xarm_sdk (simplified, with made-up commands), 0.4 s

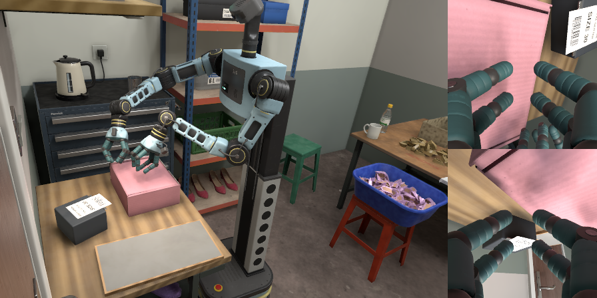R 611 -31 142, 24 53 -82, -89 46 4, 19, tips 18 -17 131, 19 18 131, -19 18 131, -19 -18 131. L 534 82 155, 53 14 -84, 81 21 55, 19, tips 19 19 129, 19 -17 129, -19 -18 129, -19 17 129. Base. Camera 768 1182 823, -43 -78 -45, -90 43 9
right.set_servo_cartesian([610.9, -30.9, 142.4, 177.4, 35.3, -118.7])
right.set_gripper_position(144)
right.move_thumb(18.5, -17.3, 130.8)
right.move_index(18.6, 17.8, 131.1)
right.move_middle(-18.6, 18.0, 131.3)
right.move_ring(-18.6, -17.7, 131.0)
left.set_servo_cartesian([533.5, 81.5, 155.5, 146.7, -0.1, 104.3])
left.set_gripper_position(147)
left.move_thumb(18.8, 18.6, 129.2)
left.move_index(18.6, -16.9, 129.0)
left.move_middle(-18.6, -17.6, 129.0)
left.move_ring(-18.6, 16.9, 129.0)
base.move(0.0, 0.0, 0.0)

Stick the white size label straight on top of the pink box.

right.set_servo_cartesian([586.8, -48.4, 147.8, 185.3, 34.6, -99.7])
right.move_index(18.6, 18.0, 130.8)
right.move_middle(-18.6, 18.8, 131.4)
right.move_ring(-18.6, -17.7, 131.1)
left.set_servo_cartesian([647.4, 129.6, 145.3, 147.7, 0.0, 111.8])
left.set_gripper_position(62)
left.move_thumb(18.8, 16.9, 129.4)
left.move_index(18.6, -12.7, 128.5)
left.move_middle(-18.6, -13.4, 128.5)
left.move_ring(-18.6, 12.6, 128.5)
